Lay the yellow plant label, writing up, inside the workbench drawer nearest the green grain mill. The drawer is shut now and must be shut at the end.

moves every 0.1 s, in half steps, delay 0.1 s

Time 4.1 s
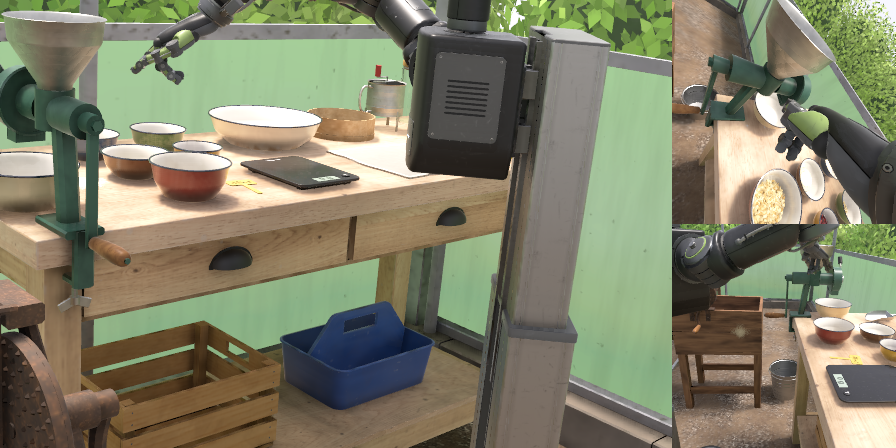C516 R434562673501600494400501505000t551588569i523543601m505542596r484625596l463610581e521519724

R512548466439504490500i500498497
R516560457425506487500i499498496
R522566452417510485500i499498496
R526570451416514482500i500499496
R530572452418520481500i500499496
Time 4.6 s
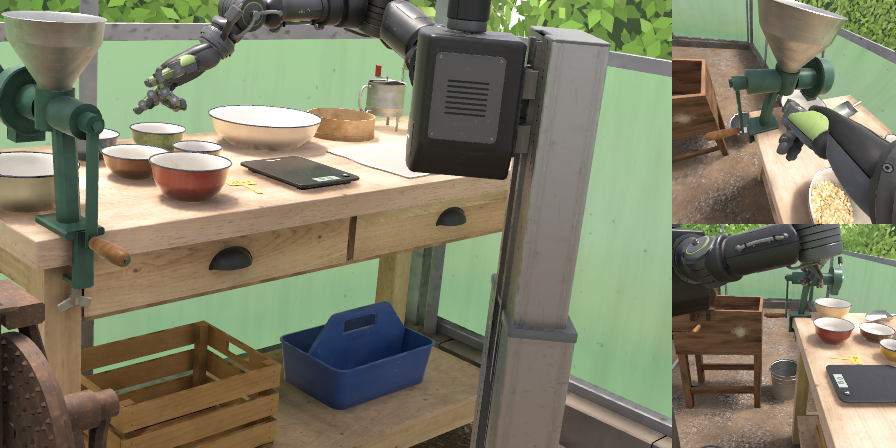C516 R438575662509581442401515506000t551588569i522539595m505542596r484625596l463610581e526532731

R534574450421526477500
R538576451426532474500
R541578454431536471500
R544580459437542469500
R547584466443548464500
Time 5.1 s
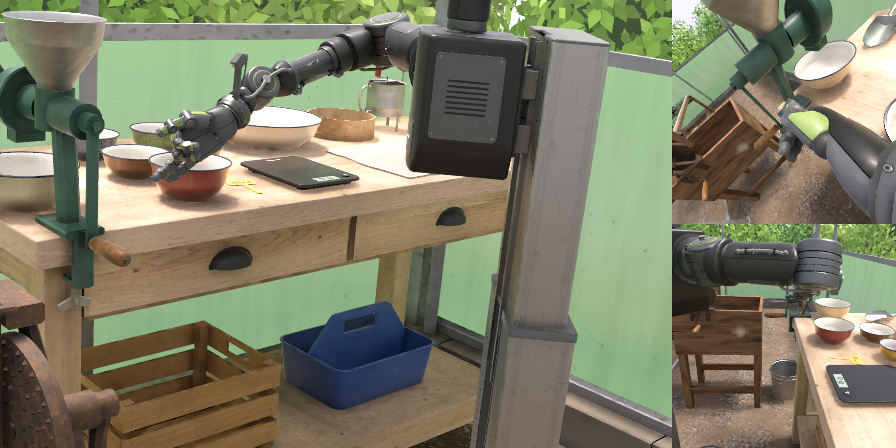C516 R446592650500529404410541512000t551588569i522538592m505542596r484625596l463610581e529544734

R547588476448554459500
R544590486452556458500
R544590496456560459500
R541590508458562461500
R538586521459566464500
